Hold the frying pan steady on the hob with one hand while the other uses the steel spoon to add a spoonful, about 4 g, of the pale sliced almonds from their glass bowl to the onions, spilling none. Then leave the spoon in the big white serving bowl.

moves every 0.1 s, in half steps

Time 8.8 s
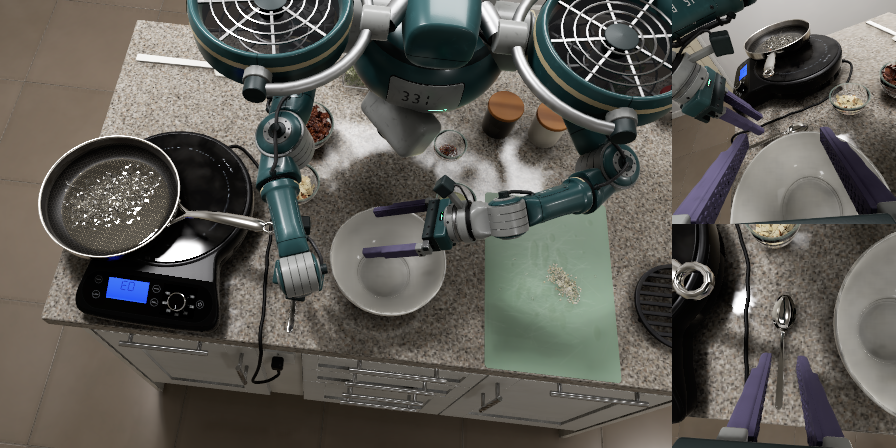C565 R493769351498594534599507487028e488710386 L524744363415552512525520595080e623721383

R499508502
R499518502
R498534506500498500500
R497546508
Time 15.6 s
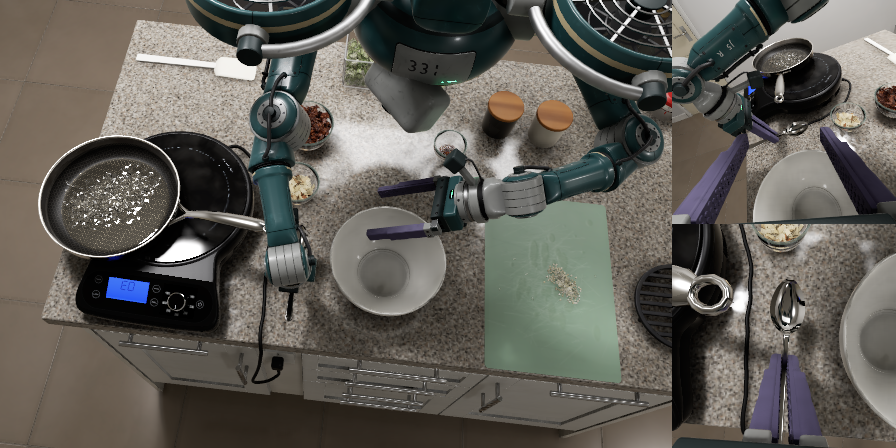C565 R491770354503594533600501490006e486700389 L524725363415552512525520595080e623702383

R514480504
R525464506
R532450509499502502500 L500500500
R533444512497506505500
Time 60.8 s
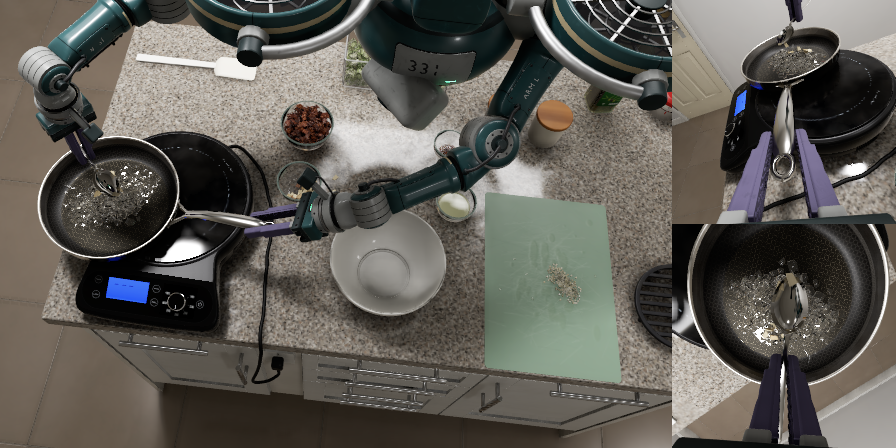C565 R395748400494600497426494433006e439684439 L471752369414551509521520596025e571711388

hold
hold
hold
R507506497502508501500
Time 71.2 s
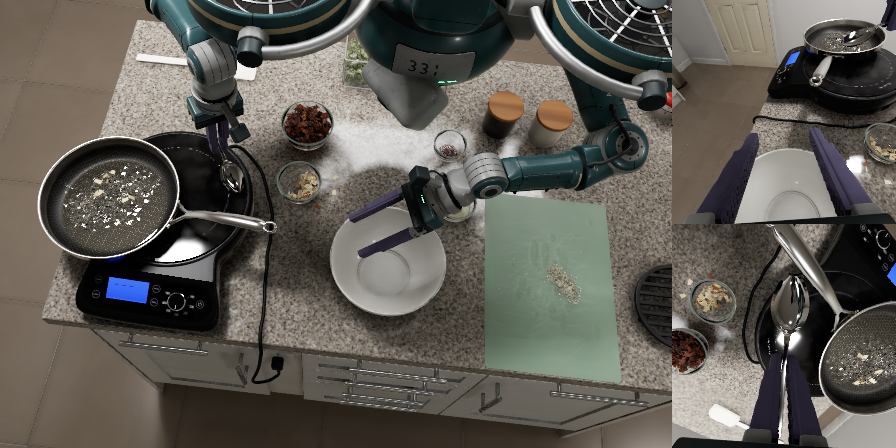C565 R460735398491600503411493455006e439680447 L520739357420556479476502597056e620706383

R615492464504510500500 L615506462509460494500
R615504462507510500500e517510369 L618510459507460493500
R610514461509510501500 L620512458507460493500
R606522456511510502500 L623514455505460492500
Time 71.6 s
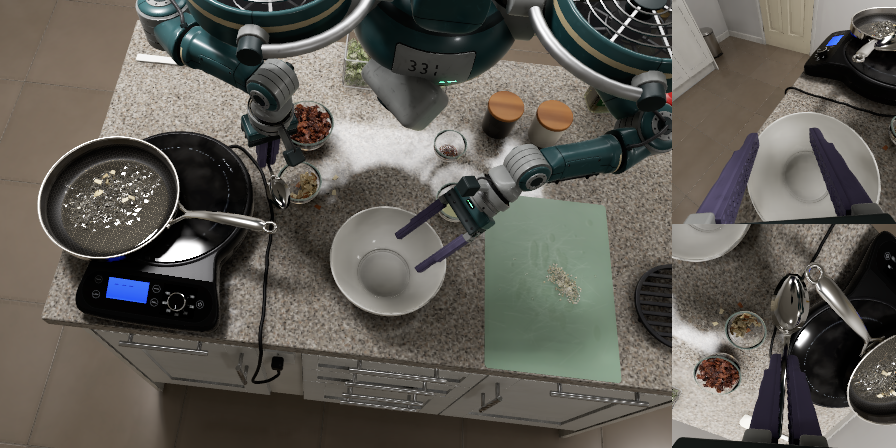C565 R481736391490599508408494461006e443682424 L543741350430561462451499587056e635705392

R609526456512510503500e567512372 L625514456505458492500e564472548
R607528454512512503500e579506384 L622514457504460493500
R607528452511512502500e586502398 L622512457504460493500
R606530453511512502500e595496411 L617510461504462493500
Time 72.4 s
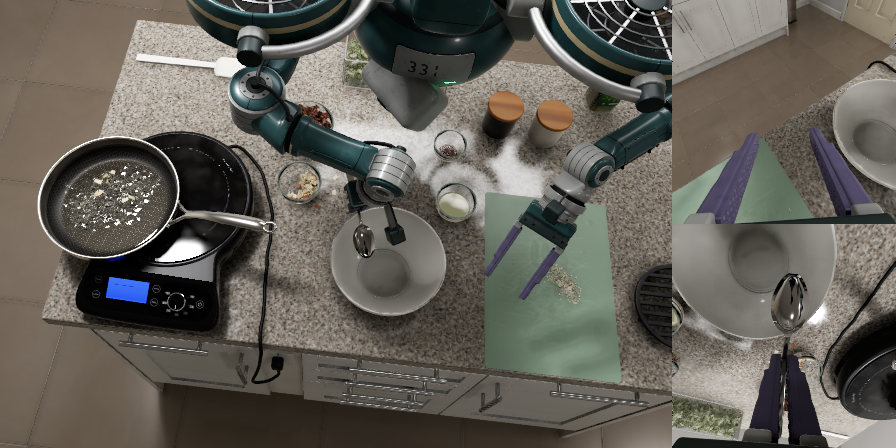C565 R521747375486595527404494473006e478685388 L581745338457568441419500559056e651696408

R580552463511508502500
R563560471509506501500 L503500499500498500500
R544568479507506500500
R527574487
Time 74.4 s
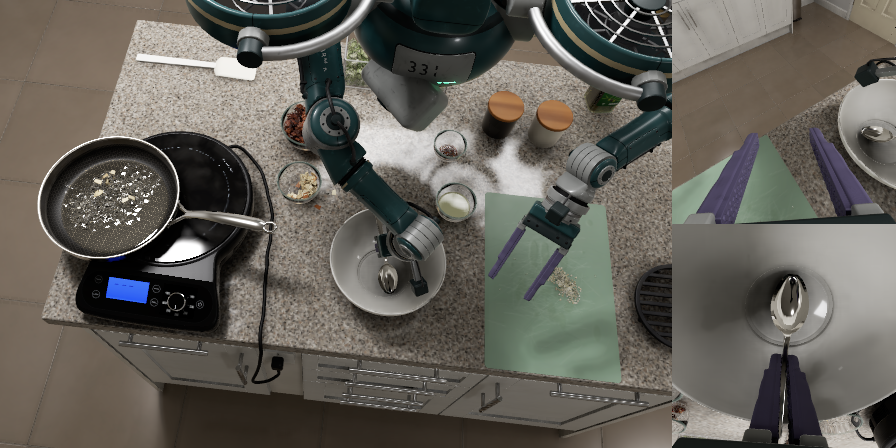C565 R533777370487593534403495477006e506702388 L583745338458568440418500557056e651695408

hold
hold
hold
R500500500500500500524
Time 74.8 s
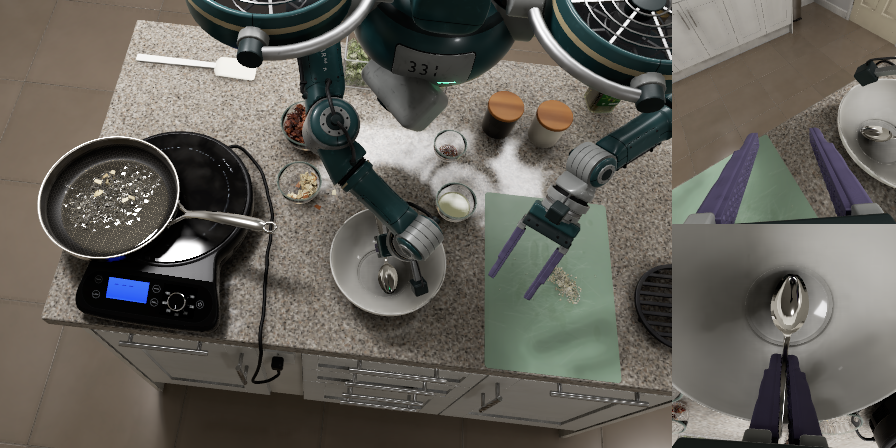C565 R533777370487593534403495477006e506702388 L583745338458568440418500557056e651695408

hold
hold
hold
hold
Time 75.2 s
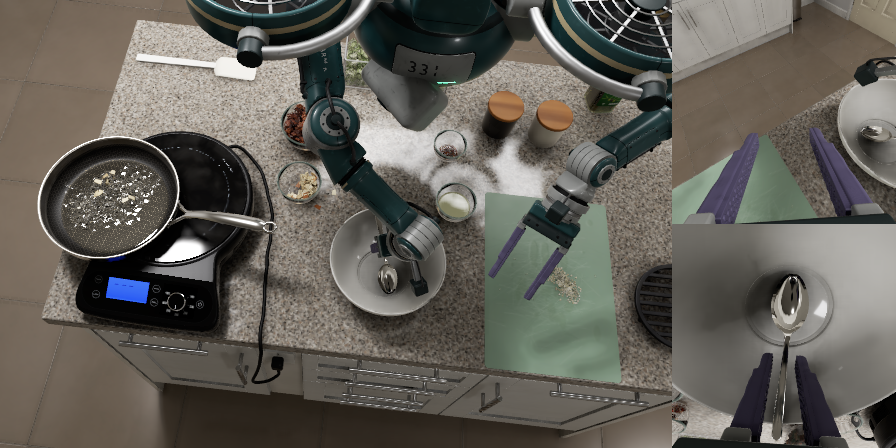C565 R534777370487593534403495477029e506702388 L583745338458568440418500557056e651695408

hold
hold
hold
R500498500e506496502 L500496500e500494500
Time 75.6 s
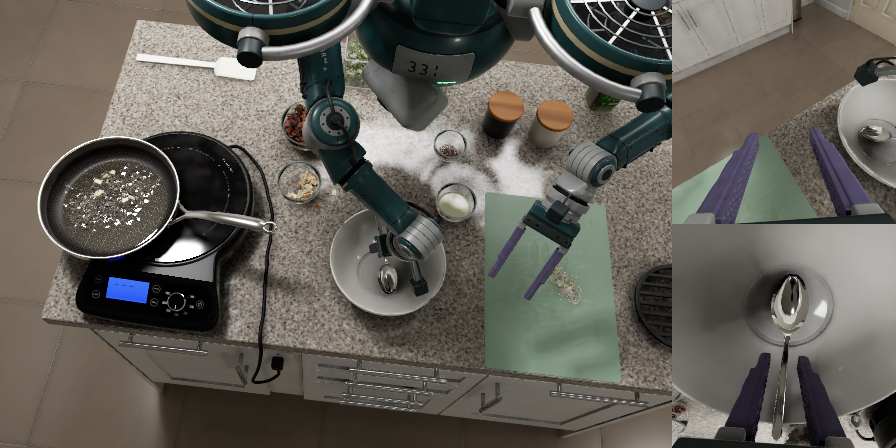C565 R533777370487593534403495477030e506702388 L583745338458568440418500557056e651695408

R500488500e506486502 L500488500e500484500
R500474500e504474500 L500474500e500472500
R500460500e500460500 L500460500e500460500
R500448500e498450499 L500446500e500450500
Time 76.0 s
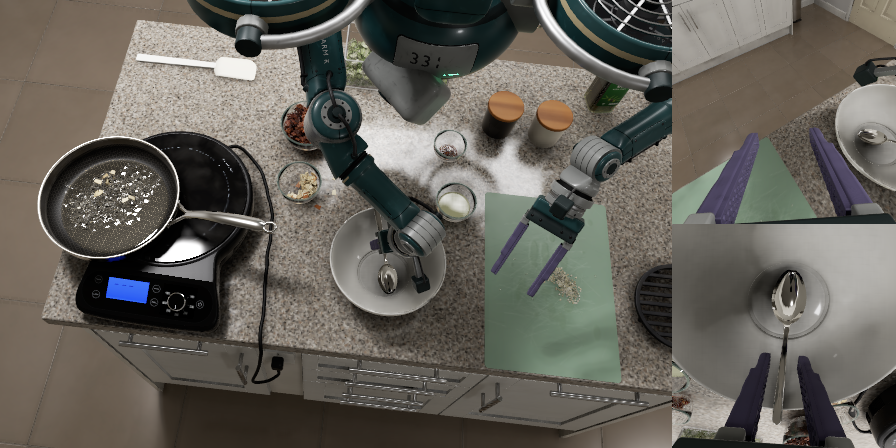C565 R534771370487593534403495477030e506698388 L583739338458568440418500557056e651691408

R500436500e497442498 L500436500e502442501
R500436500e495442497 L500436500e502442501
R500442500e498444499 L500444500e500446500
R500446500e501446498 L500448500e500448500
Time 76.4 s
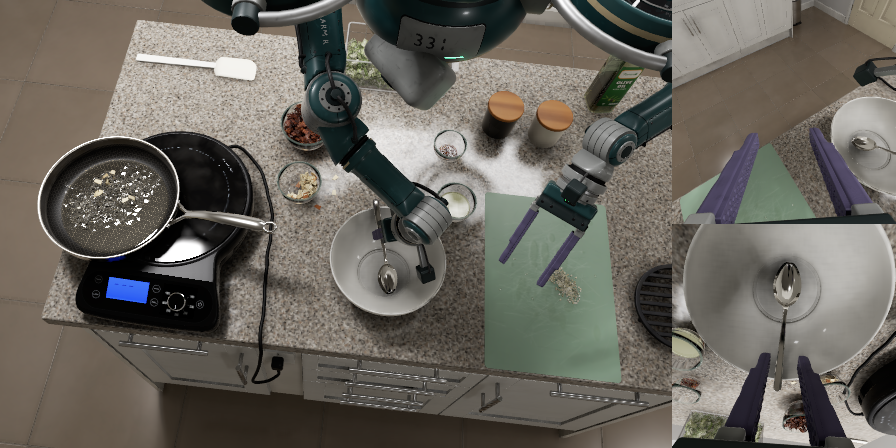C565 R534761370487593534403495477030e505687388 L583729339458568440418500557056e651680408

R500450500e503450499 L500450500e500448500
R500450500e500450500 L500448500e500448500
R500450500e500450500 L500448500e500448500
R500450500e500450500 L500450500e500450500
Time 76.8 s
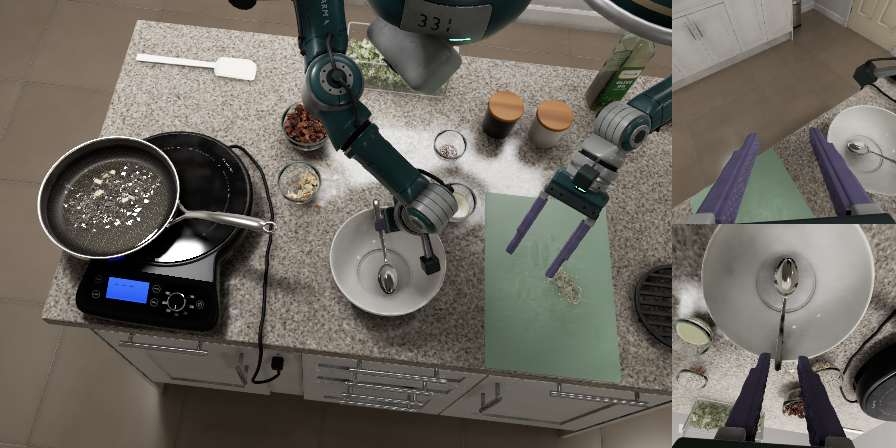C565 R534750370487593534403495477030e505677388 L583717339458568440418500557056e651670408

R500452500e502452501 L500452500e500452500
R499452502e502450501 L500452500e500452500
R500454500e504452500 L501456498e500452500
R500466500e508458503 L500466500e498456499
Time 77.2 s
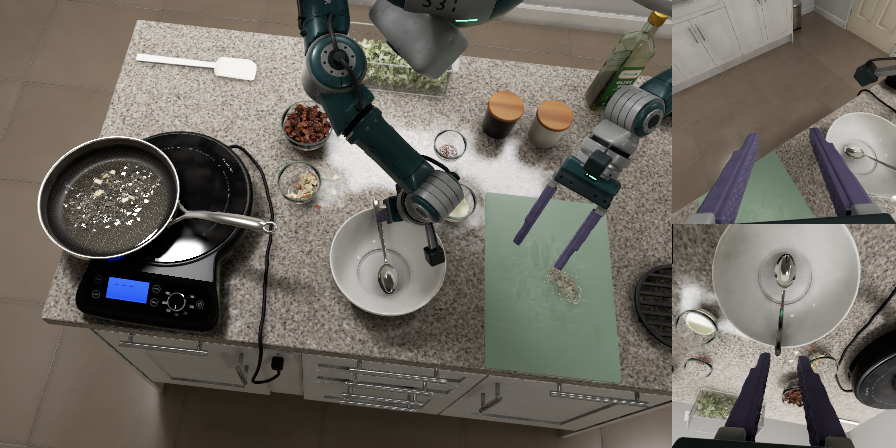C565 R533741370487593534403495477030e506668388 L583709338458568440418500557056e651660408

R500482500 L500482500
hold
hold
hold
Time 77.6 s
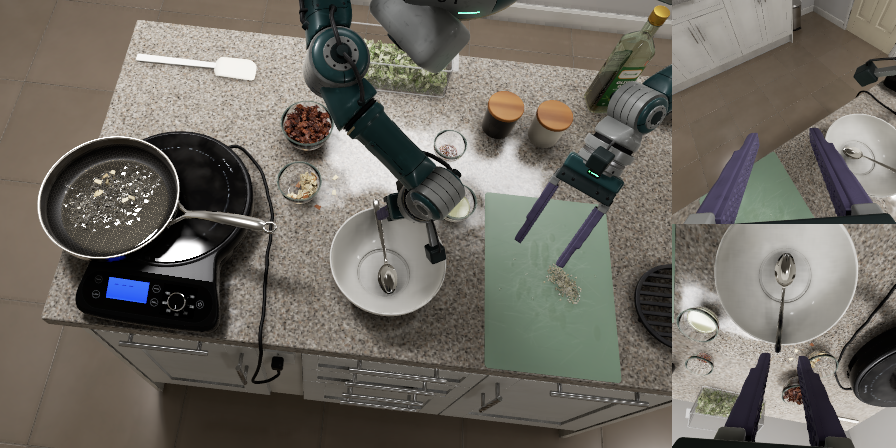C565 R533740370487593534403495477030e506665388 L583707338458568440418500557056e651657408

hold
R500498500
E502511
E507534
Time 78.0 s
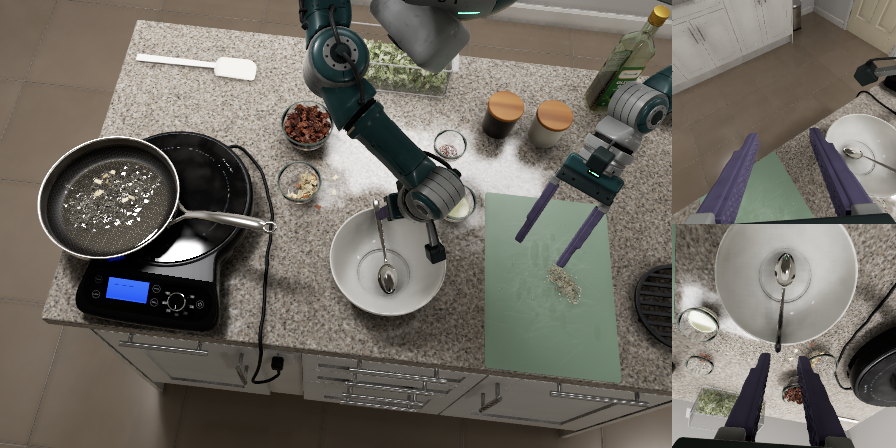C565 R533739370487593534403495477030e506665388 L583707338458568440418500557056e651657408

E514563
E518581
E518579
E513555
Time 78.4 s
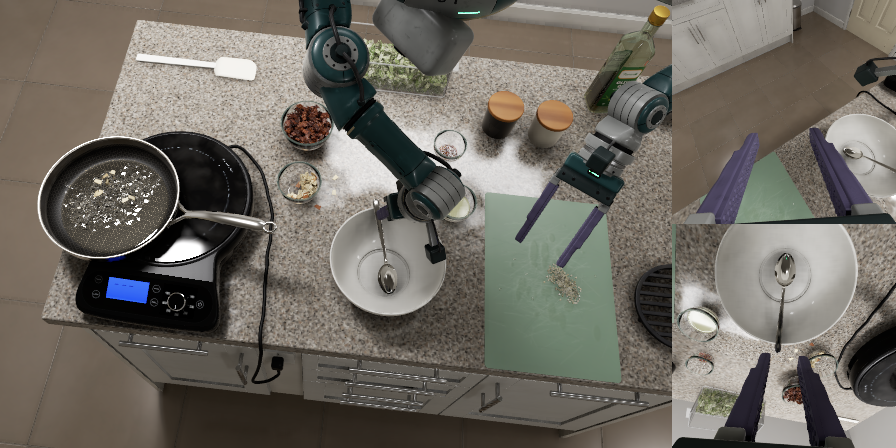C565 R533739370487593534403495477030e506665388 L583707338458568440418500557056e651657408

hold
hold
hold
hold
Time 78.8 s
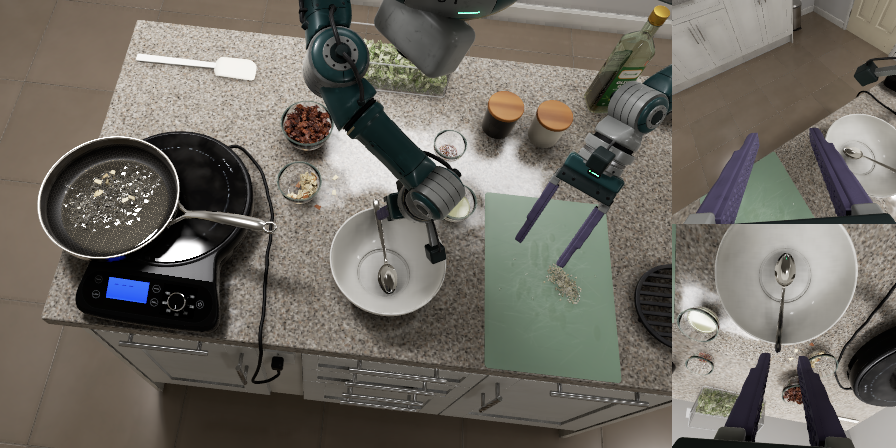C565 R533739370487593534403495477030e506665388 L583707338458568440418500557056e651657408

hold
hold
R493506512498496499497
R485516526494492498500
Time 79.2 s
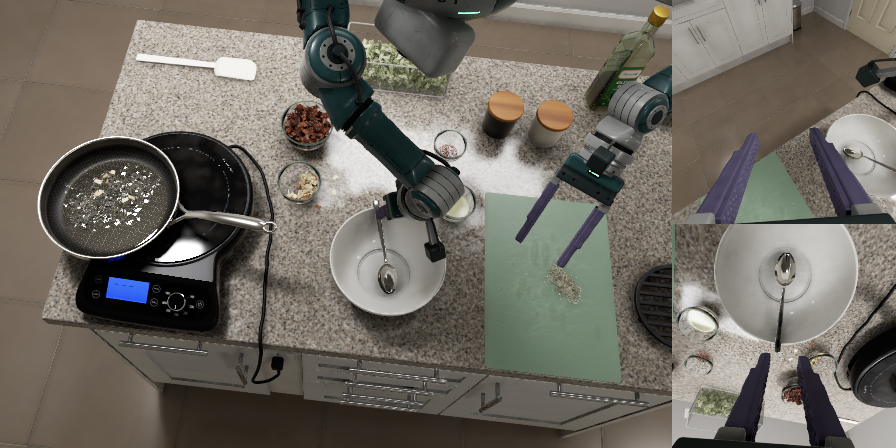C565 R533740371487594533403495475030e505665388 L583707338458568440418500557056e651657408

R472528546489486494500
R464536563487482490500
R456544580486478489500
R453548587486476489500
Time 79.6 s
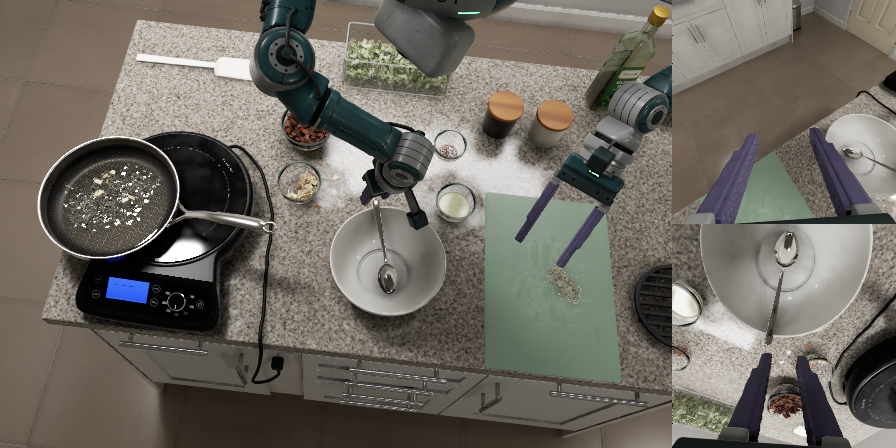C565 R525747383488597522407497464027e488667390 L583707338458568440418500557056e651657408

R452554592484474488500
R456556590484474488500
R464562586484474488500
R472570579486474489500
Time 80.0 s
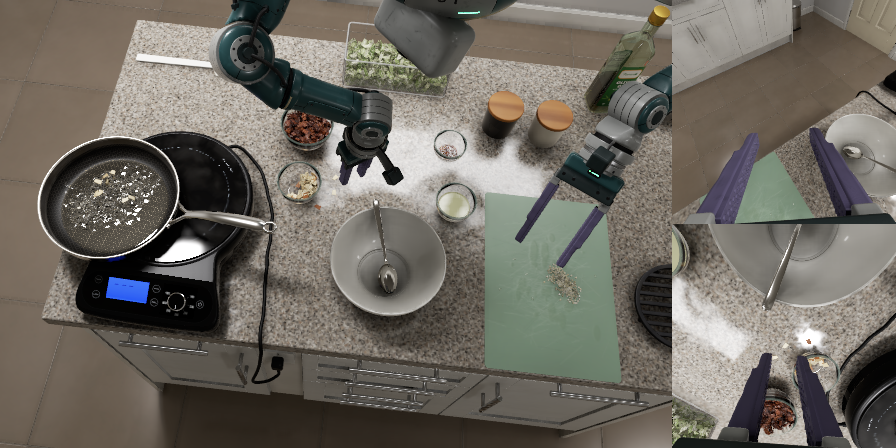C565 R517758399494599510414499449027e473671397 L583707338458568440418500557056e651657408

R477578573487474490500
R479582567489474491500
R482578559490478493500
R484574551492482494500
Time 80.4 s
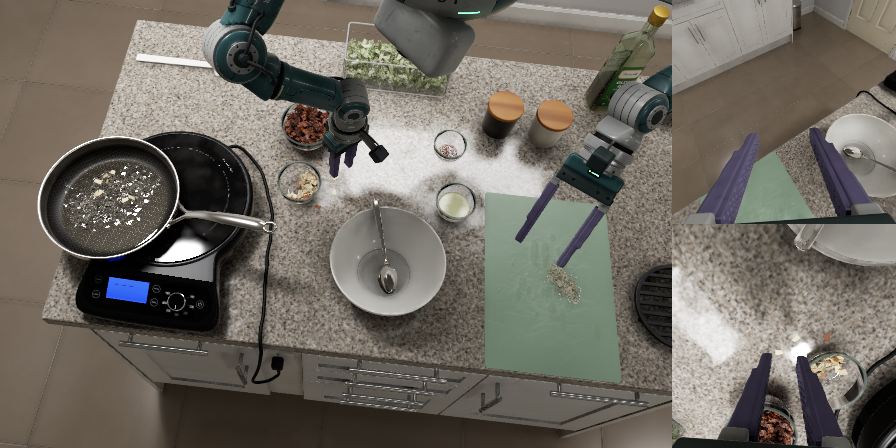C565 R513772411498600503422500437027e469680406 L583707338458568440418500557056e651657408

R489566534494490495500
R493558522
R496546512498498499500
R498532506
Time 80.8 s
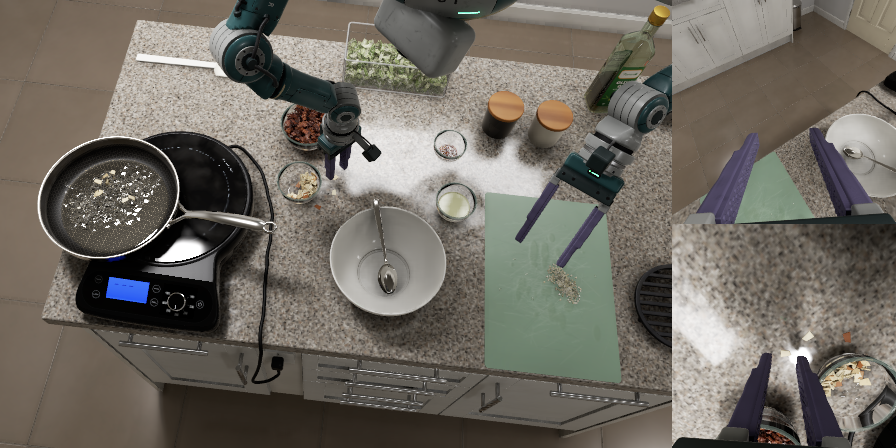C565 R511784416500600500425500433027e471686411 L583707338458568440418500557056e651657408

R498518503
hold
hold
hold
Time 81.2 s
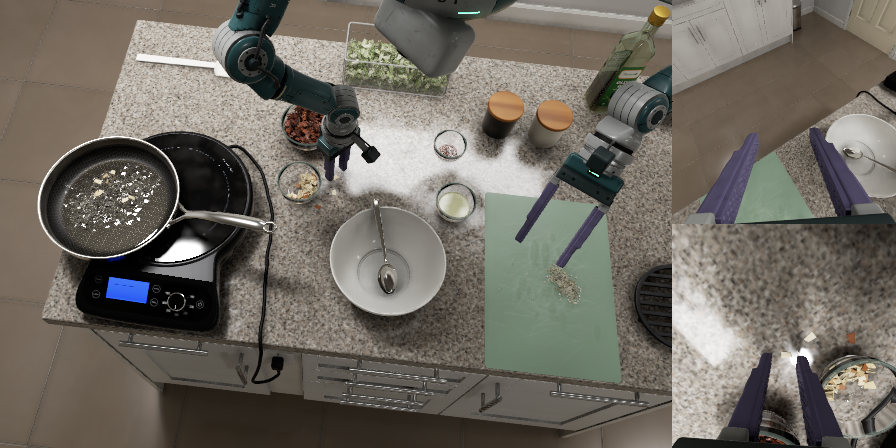C565 R511786416500600500426500433027e472687412 L583707338458568440418500557056e651657408

R500502497
R500508497
R501512496
R500516497
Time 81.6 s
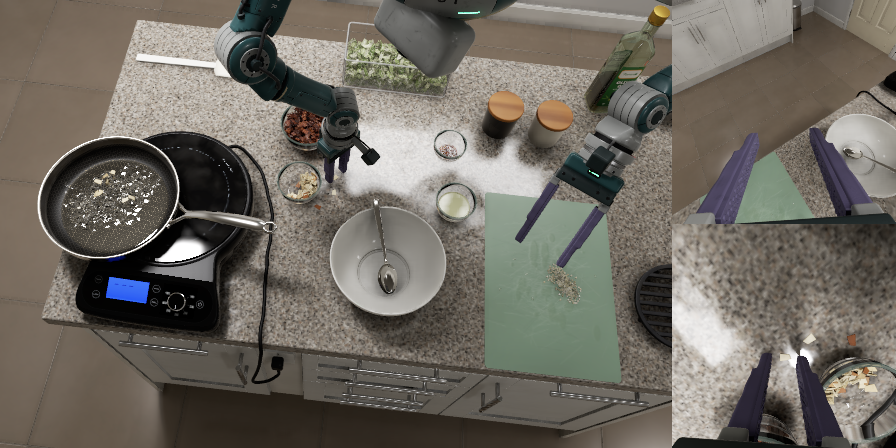C565 R511787416500600500425500433027e472687412 L583707338458568440418500557056e651657408

R498514496e511504496
R498514499
R501510498
R500508500
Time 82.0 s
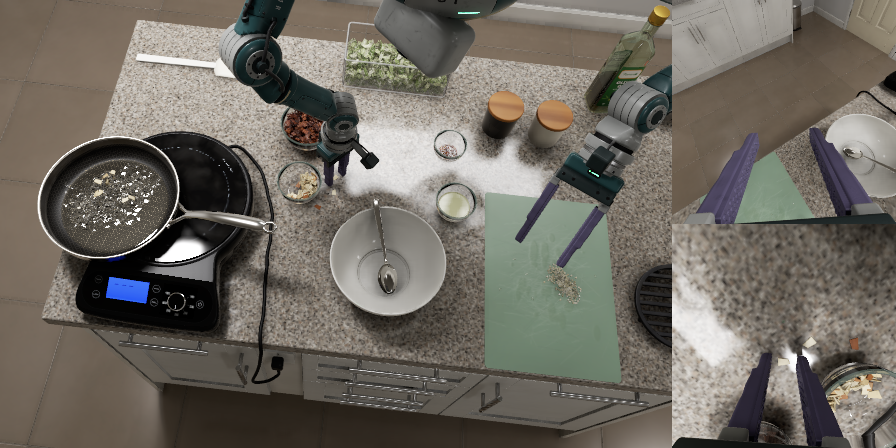C565 R511790415500600500425500433027e474688412 L583707338458568440418500557056e651657408

hold
hold
R500502500
R500500500500500500497
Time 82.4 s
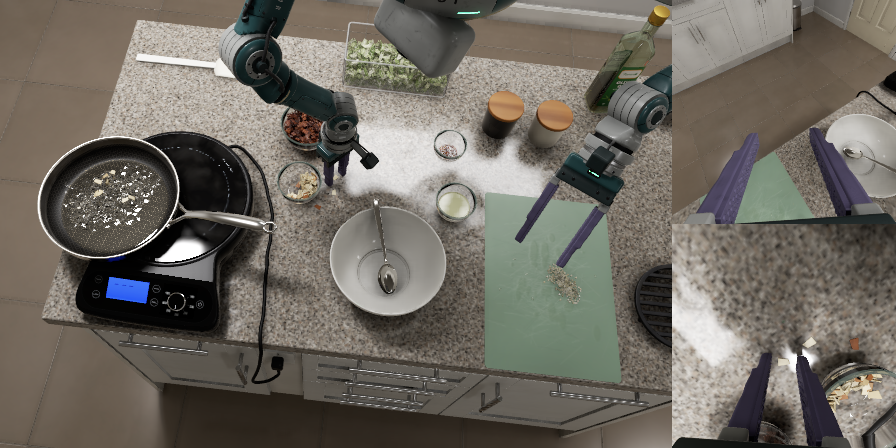C565 R511790415500600500425500433027e474688412 L583707338458568440418500557056e651657408

R500500500500500500496
hold
hold
hold
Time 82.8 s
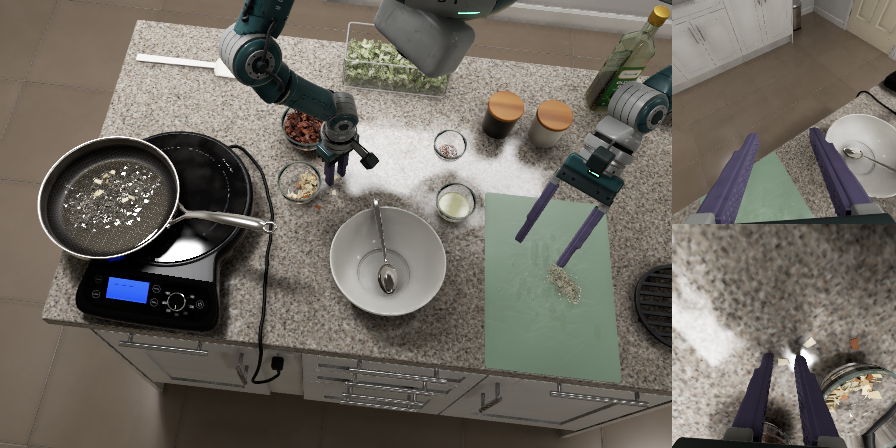C565 R511790415500600500425500433023e474688412 L583707338458568440418500557056e651657408

R500500500500500500497
hold
R500500500500500500497
hold
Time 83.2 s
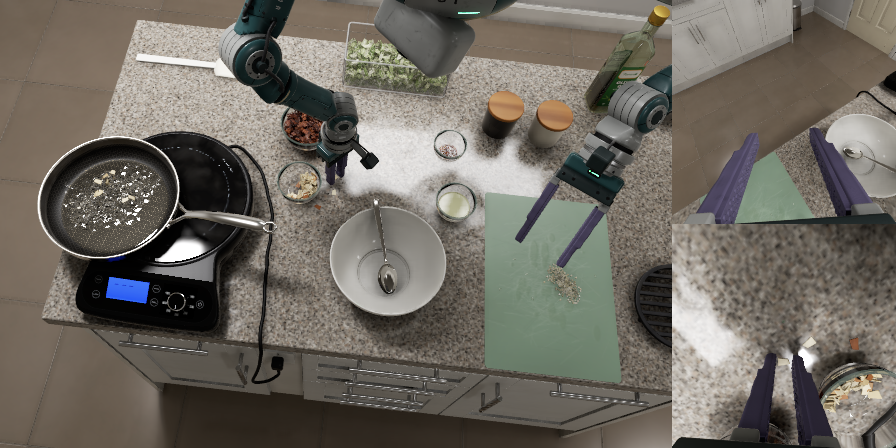C565 R511790415500600500425500433017e474688412 L583707338458568440418500557056e651657408

R500500500500500500497
hold
R500500500500500500497
hold
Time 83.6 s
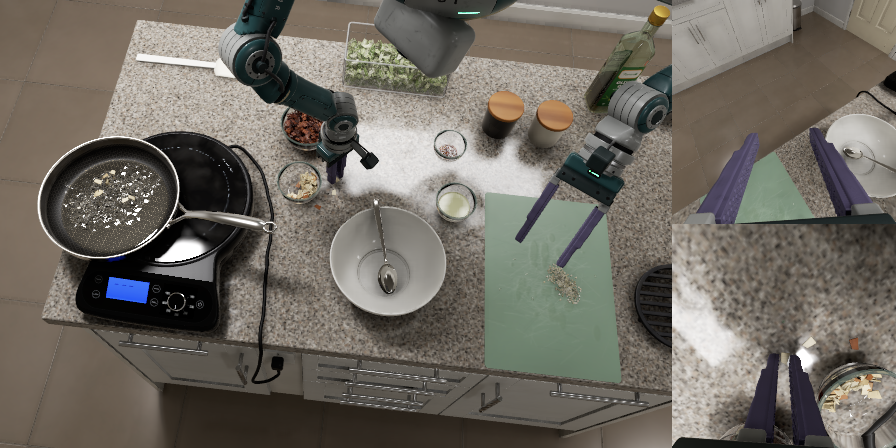C565 R511790415500600500425500433011e474688412 L583707338458568440418500557056e651657408

R500500500500500500497
hold
R500502500500500500497
hold
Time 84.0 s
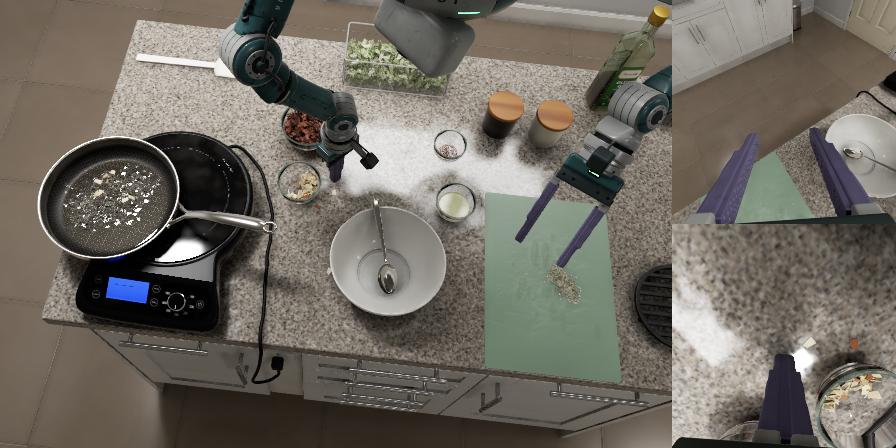C565 R511790415500600500425500433000e474688412 L583707338458568440418500557056e651657408

hold
R500500500
R500496500
R500490500
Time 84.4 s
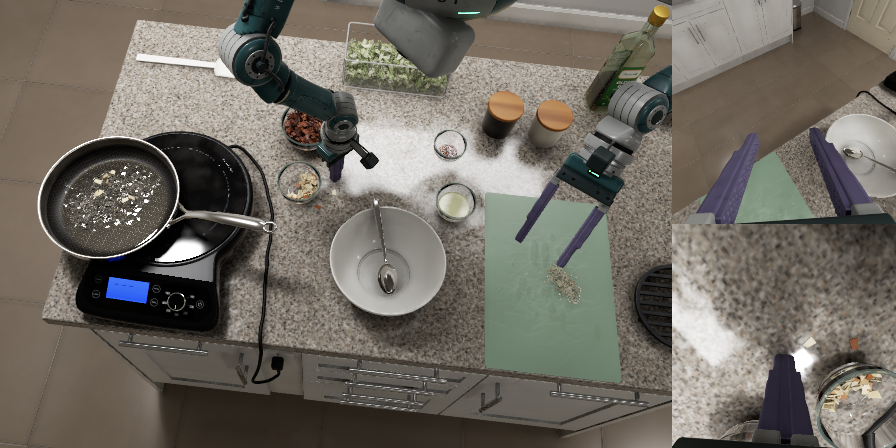C565 R511789416500600500426500433000e474688412 L583707338458568440418500557056e651657408

R500480500
R500472500
R500468500
R500472500
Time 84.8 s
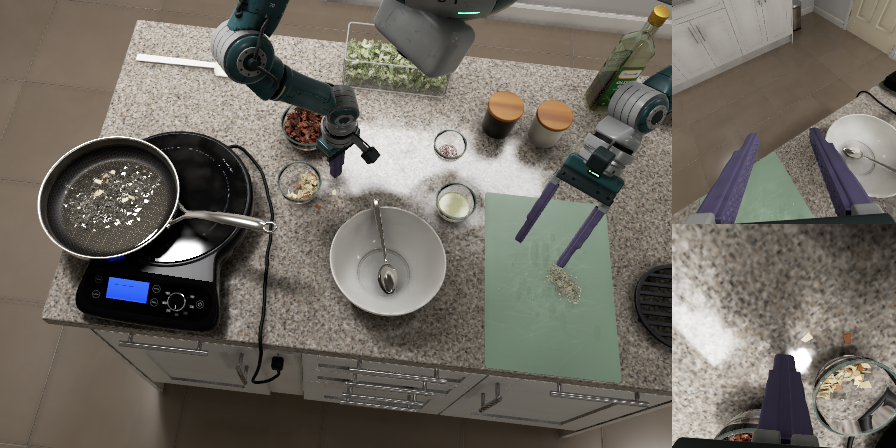C565 R511784415500600500426500433000e471686411 L583707338458568440418500557056e651657408

R500484500
hold
hold
R500500500
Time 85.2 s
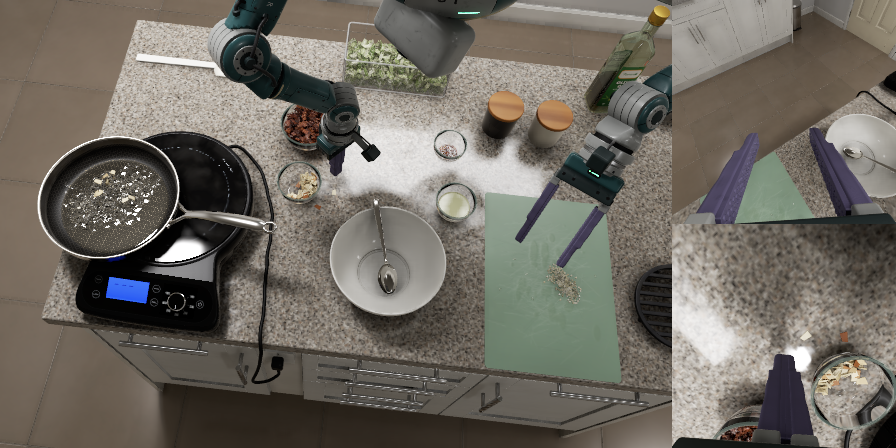C565 R511783415500600500425500433000e470685411 L583707338458568440418500557056e651657408

hold
hold
R500498500
R498492499500498500500
